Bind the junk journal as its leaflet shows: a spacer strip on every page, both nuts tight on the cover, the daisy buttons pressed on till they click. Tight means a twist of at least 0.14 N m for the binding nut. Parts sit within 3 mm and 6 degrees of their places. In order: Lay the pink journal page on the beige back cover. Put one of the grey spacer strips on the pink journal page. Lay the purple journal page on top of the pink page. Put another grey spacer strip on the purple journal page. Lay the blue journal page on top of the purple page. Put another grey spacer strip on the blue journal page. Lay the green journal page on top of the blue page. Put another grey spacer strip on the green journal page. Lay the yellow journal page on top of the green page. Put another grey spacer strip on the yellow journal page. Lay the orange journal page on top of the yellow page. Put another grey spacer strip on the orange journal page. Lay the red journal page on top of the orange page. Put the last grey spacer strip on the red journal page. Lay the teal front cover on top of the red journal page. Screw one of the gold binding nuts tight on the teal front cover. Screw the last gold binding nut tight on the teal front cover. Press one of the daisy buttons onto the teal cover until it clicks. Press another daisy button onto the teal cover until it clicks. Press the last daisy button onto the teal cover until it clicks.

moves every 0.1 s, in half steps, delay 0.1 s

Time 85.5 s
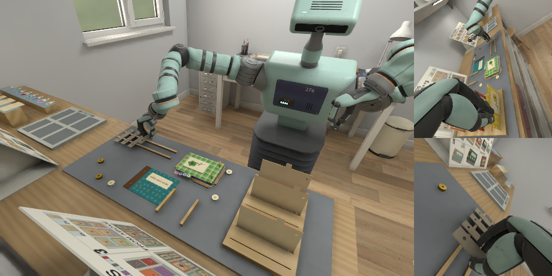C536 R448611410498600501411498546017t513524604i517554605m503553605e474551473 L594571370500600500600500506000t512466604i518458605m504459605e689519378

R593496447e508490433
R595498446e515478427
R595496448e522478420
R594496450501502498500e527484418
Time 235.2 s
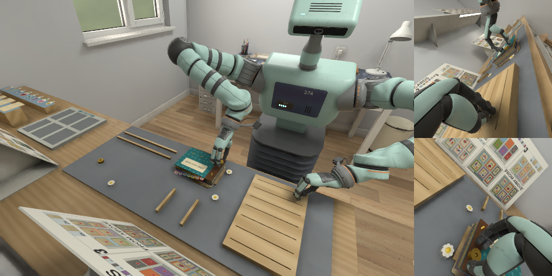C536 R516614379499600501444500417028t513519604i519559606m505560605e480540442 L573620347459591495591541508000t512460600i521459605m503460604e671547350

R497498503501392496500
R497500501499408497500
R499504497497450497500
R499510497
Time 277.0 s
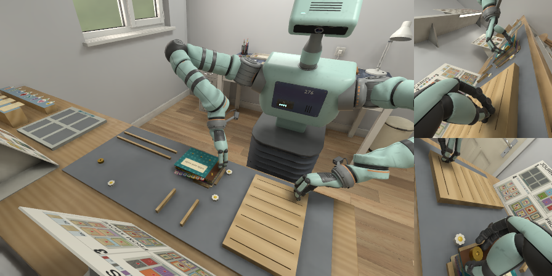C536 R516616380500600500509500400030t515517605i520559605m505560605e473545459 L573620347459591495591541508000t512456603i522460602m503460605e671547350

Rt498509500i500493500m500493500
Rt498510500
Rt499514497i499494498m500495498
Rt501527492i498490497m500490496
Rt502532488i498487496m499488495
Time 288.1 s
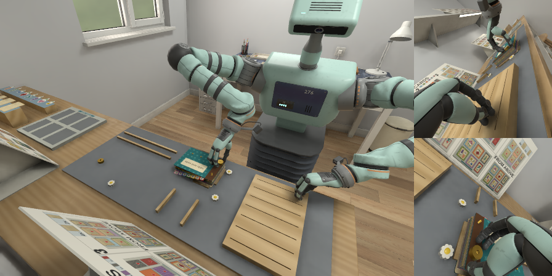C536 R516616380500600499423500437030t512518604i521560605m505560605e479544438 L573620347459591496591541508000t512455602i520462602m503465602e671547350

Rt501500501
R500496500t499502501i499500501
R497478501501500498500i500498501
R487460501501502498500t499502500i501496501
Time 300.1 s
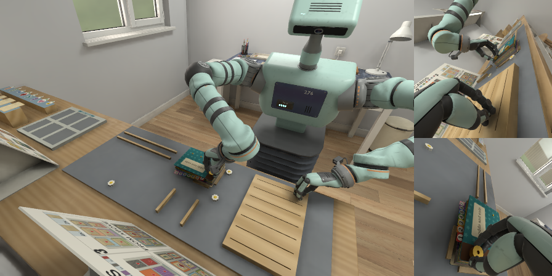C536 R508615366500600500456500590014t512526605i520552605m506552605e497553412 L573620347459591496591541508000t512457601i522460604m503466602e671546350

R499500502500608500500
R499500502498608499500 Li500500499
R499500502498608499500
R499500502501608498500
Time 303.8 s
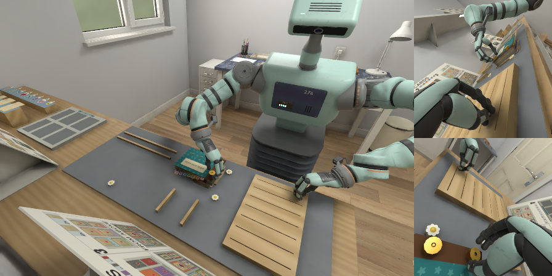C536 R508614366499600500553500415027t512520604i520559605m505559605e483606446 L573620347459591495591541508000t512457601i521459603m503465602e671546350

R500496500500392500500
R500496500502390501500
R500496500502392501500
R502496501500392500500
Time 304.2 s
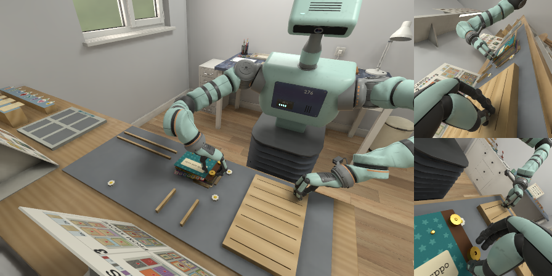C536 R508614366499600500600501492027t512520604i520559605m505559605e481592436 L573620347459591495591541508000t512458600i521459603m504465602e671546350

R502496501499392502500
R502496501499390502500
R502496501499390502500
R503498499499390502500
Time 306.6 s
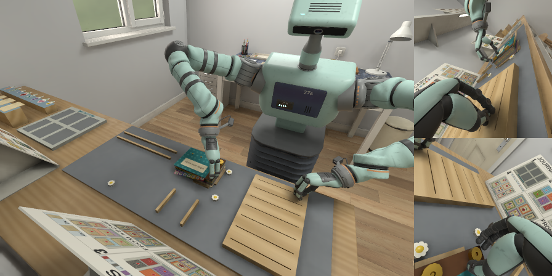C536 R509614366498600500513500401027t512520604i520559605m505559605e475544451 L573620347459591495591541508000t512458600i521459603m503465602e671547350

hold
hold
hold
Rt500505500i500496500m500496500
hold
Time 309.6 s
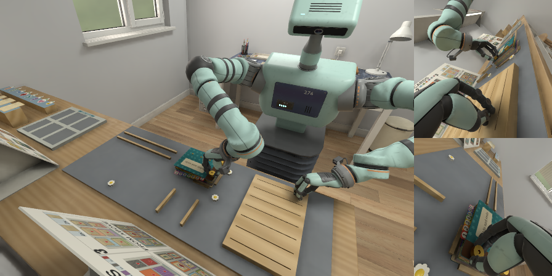C536 R508616365500600500438500578013t512527604i519553605m505553604e498548412 L573620347459591496591541508000t512458600i521459603m503465602e671546350

R501500503499610502500e494550493
R501500503500608500500t502514495
R501500503500608500500
R501500503500610500500
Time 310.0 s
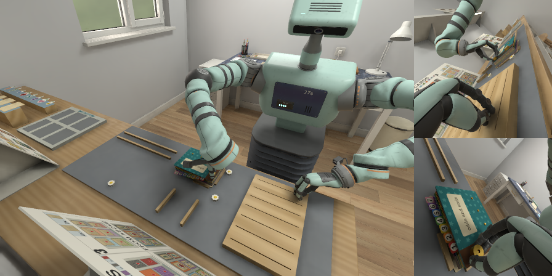C536 R509616365500600500516500599013t514527604i520553605m505552604e497557411 L573620347459591496591541508000t512458600i521459603m503465602e671546350

R502500501498610499500
R501500503498610499500e453588551
R501500503501610498500
R502500501501610498500
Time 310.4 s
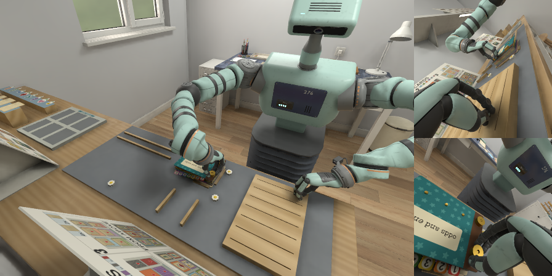C536 R508616366499600500583501555013t514526604i520553605m505551604e487572420 L573620347459591496591541508000t512458600i521459603m503465602e671546350

R502500501498610499500t500517494m499495498
R502500501498612499500e486596570
R502500501498610499500
R502500501498610499500
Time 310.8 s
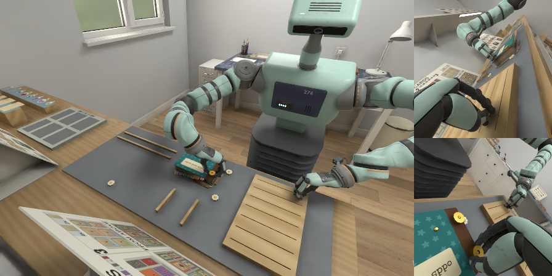C536 R508616366499600501597501475013t513526604i520552605m505551604e481592435 L573620347459591495591541508000t512458600i521459603m503465602e671546350

R503500499498610499500e513570550
R503498499498610499500
R503498499498610499500
R503498499498586499500
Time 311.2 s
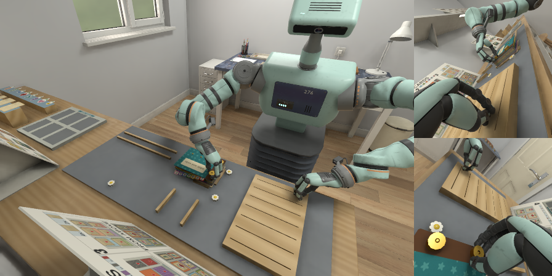C536 R508616366500600501547501412013t512526604i520552605m504552604e483606446 L573620347459591495591541508000t512458600i521459603m503465602e671547350

R503498499496542499500
hold
hold
Rt503513496i499495498m500495498
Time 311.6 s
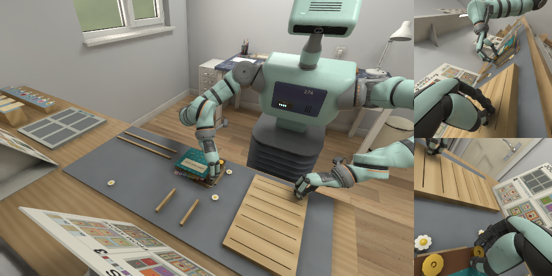C536 R508616366501600500520500402013t512526604i519552605m504552604e484609448 L573620347459591495591541508000t512458600i521459603m503465602e671547350

Rt501505499i500498500m500498500
Rt500499500i500501500m500501500
Rt500499500i500501500
Rt500499500i500502500m500502500
R500498500t500498500i500503500m500503500
Rt500496500i500504500m500504500 Lt495507501
hold
Rt500496500
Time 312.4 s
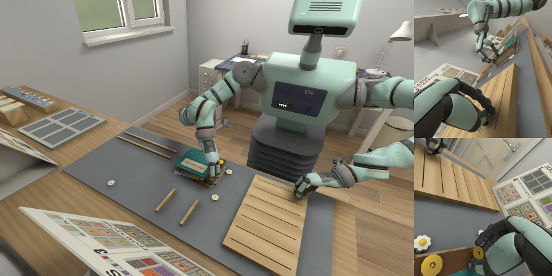C536 R508616366501600500520500402021t512522604i520556605m504556604e484609448 L573620347459591496591541508000t512458600i521459603m503465602e671546350

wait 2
R502496501
R502492501501500503500
R500488500i500501500
R501486498499494502500t501501500m500501500
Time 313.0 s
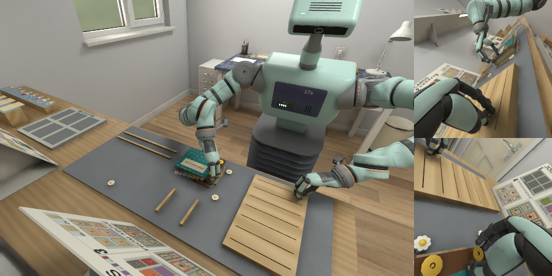C536 R509615366500600500520500402026t512519604i520557605m504557604e484609448 L573620347459591496591541508000t512459600i521460603m503465602e671546350

R501490498500458500500i500502500
R500496500502416501500m501502501e496482483
R500498500500396500500
R500498500501390498500
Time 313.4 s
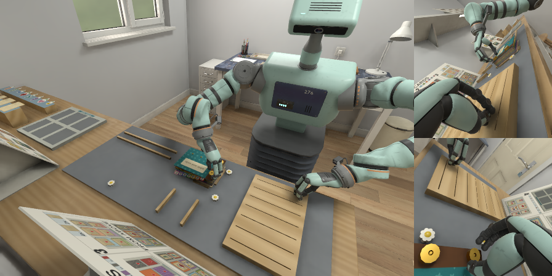C536 R508614365499600500550501414026t512520604i520559605m505558605e483606446 L573620347459591495591541508000t512459600i521460603m503465602e671546350

R500496500500390500500
R502496501500392500500
R502496501500392500500
R500496500500392500500
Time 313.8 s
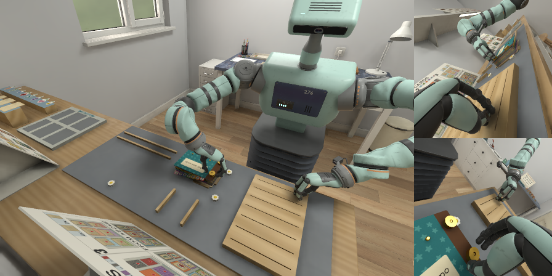C536 R509614365499600500598501479027t512520604i520559605m505559605e481592436 L573620347459591495591541508000t512459600i521460603m503465602e671546350

R500496500500390500500 Lm497493505
R502498501501390503500
R502498501501390503500
R502496501499390502500
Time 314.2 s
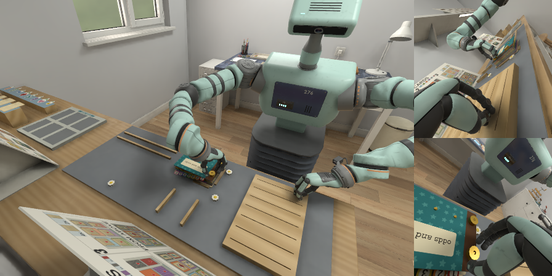C536 R509614365500600500581500558027t512520604i520559605m505559605e486572421 L573620347459591496591541508000t512459600i521460603m503465602e671546350

R500496500499390502500
R499498502501390503500
R501498503501390503500e534456479
R501500503501388503500
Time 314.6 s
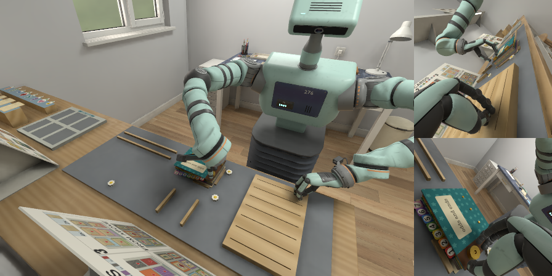C536 R508613365500600500513500599027t512520604i520559605m505559605e497556411 L573620347459591496591541508000t512459600i521460603m503465602e671546350

R502502501501388503500
R502500501499390502500
R501498503500392500500
R499498502502392501500
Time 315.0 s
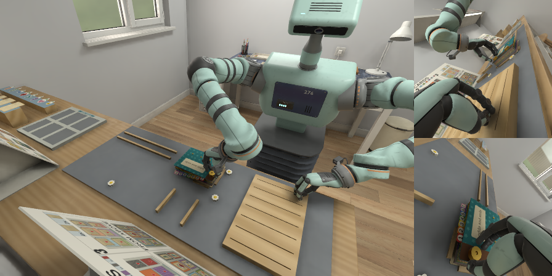C536 R509614365499600500434500575027t512520604i520559605m505559605e499547412 L573620347459591496591541508000t512459600i521460603m503465602e671546350

R500498500502392501500e469480537
R500496500500392500500
R499498502500392500500
R499498502501392498500
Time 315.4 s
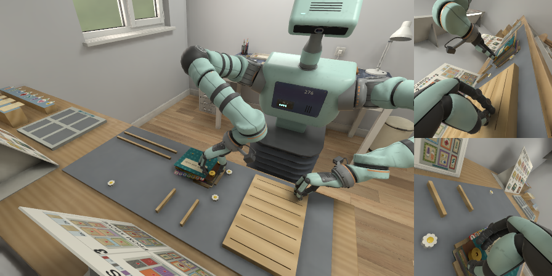C536 R508614365499600500400499502027t512520604i520559605m505559605e492541420 L573620347459591496591541508000t512459600i521460603m503465602e671546350

R500498500501392498500
R499498502501394498500
R499498502501392498500
R499498502501392498500
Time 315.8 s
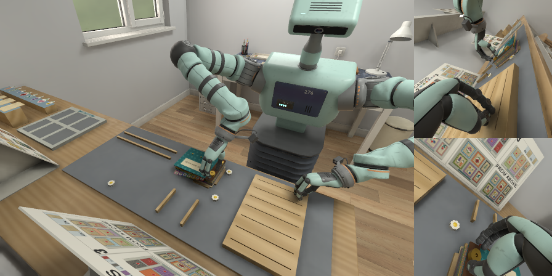C536 R509614365499600501431499427027t512520604i520559605m505559605e481541436 L573620347459591496591541508000t512459600i521460603m503465602e671546350

R497500501501392498500
R498500499501398496500
R496502499497436497500
R497508497497478497500
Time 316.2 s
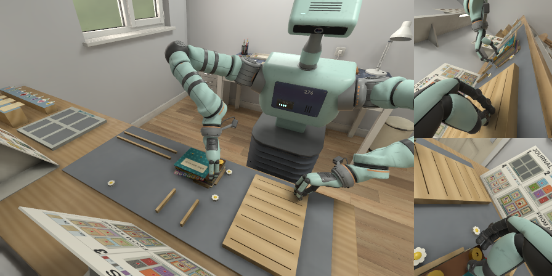C536 R509614366498600501507502400027t512520604i520559605m505559605e475544450 L573620347459591495591541508000t512459600i521460603m503465602e671546350

R498508499
hold
hold
hold
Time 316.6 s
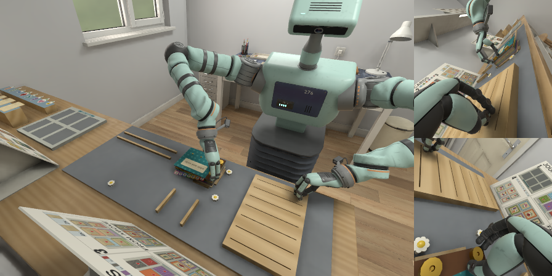C536 R508615365499600500517500401027t512520604i520559605m505559605e475546451 L573620347459591496591541508000t512459600i521460603m503465602e671546350

Rt500504500i500496500m500495500
hold
Ri500496500m500495500
Rt500499500i500496500m500496500
Rt500499500i501500500m500499500
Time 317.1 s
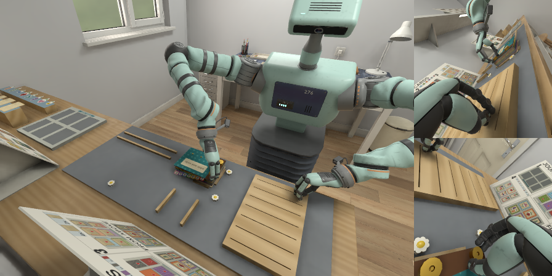C536 R508615365499600500516500401020t512522604i520556605m505554605e475546451 L573620347459591496591541508000t512459600i521460603m503465602e671546350

Rt501506499i500498500m500497499
Rt502517496i499494498m499493497
Rt503526490i498488496m499488494
Rt503524491m499490495
R501500498499500497500t503525490m500489495
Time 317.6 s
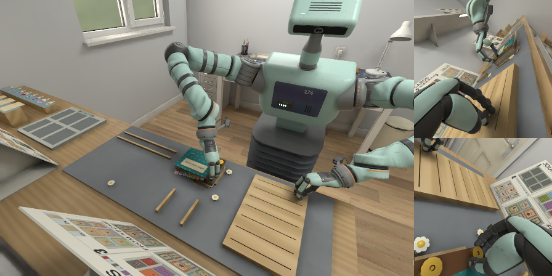C536 R508616366499600500516500401014t513525604i519551604m505551604e475546451 L573620347459591495591541508000t512459600i521460603m503465602e671546350

R500500500501522498500t502523491
R502500501500564500500t502522491i499492497m500491496
R503500499500596500500t502520493i499493498m500491496
R501500498498610499500t501518494i499494498m500492497
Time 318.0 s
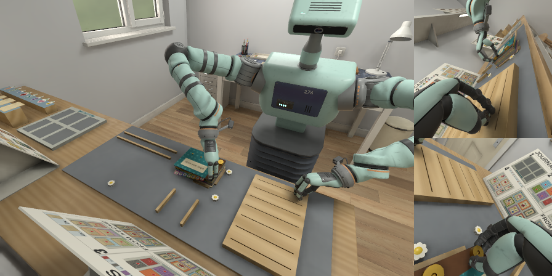C536 R508616366500600501494501400013t513526604i520551604m505551604e475546449 L573620347459591495591541508000t512459600i521460603m503465602e671546350

R501500498499610502500t502516494
R503500499499610502500t501515495i499495498m499493497
R501500498499612502500t502514495i499496498m499494497
R501500498502612501500t502514496i499497499
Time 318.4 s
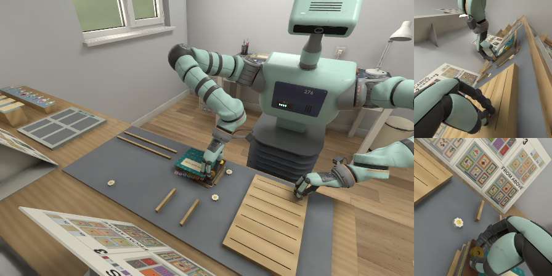C536 R508616366501600499423500436014t512525604i520551604m506551605e481544434 L573620347459591495591541508000t512459600i521460603m503465602e671546350

R503498499502610501500t503515495i499496499
R500498500499610502500t503518494i499494499m500492497
R500500500499610502500t503519493i499493498m500490496
R500500500502610501500t503521492i499491497m500488495
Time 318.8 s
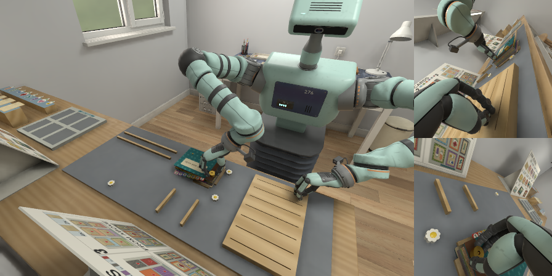C536 R508616366500600499401501514014t512526604i519552604m505552605e492544419 L573620347459591496591541508000t512459600i521460603m503465602e671546350

R500500500501610498500t503520493 Lm498494504
R500500500500610500500
R501498498500610500500t503518494m499489496
R501500498500610500500t503517494i499493498m499490496
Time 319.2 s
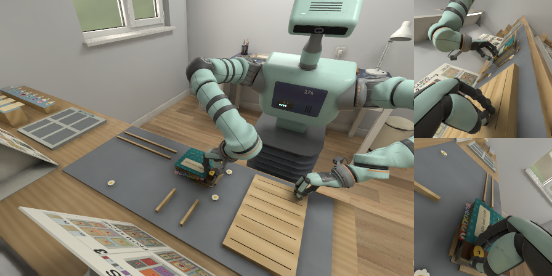C536 R508616366500600499444501583013t512526604i520552605m506552605e498550411 L573620347459591496591541508000t512459600i521460603m503465602e671546350

R500500500500610500500t503516495e485554501
R502500501500610500500t502514496m499491496
R500500500501608498500t502513496m499490496
R500500500499610497500t501512496i498493497
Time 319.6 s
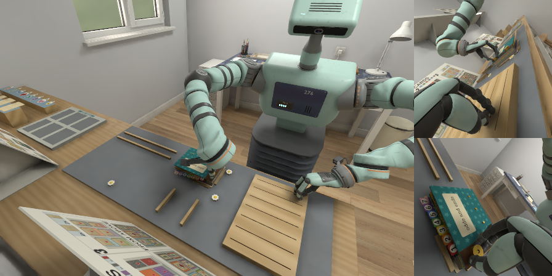C536 R509616365499600500523501597013t514527604i521553605m506552605e495560412 L573620347459591495591541508000t512459600i521460603m503465602e671546350

R502500501498610499500t500511497i498493498m499491497
R499500502501610498500m499493497e458592559
R500500500501610498500t499513496m499493497
R500500500499612497500
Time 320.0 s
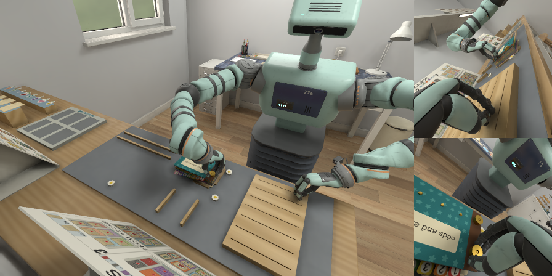C536 R509616365499600499582501558014t515526604i520553605m505551605e485577423 L573620347459591495591541508000t512460600i521460603m503465602e671546350

R500500500499612497500t499513496i499494498m500494498
R500500500499612497500e497588565
R502500501499610497500t499512496i499495498m500495498
R500500500499610497500
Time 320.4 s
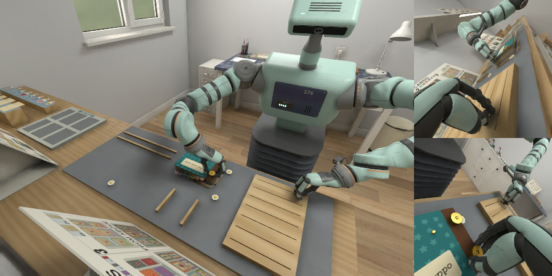C536 R508616365499600500595501468014t514525604i520552605m505551605e481596438 L573620347459591495591541508000t512460600i521460603m503465602e671546350

R500500500499610497500i500496499e515560540
R501500498498610499500
R501498498498590499500t500514496i499495499m500493497
R503498499498546499500t501514496
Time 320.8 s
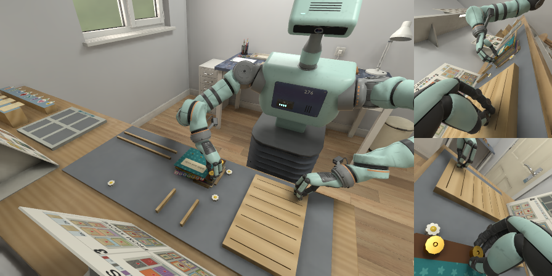C536 R508616366500600500540500409014t512525604i520552605m505551605e484608447 L573620347459591495591541508000t512460600i521460603m503465602e671546350

hold
Ri499496499m500494498
R500498500
Rt501508498i500498499m500497499
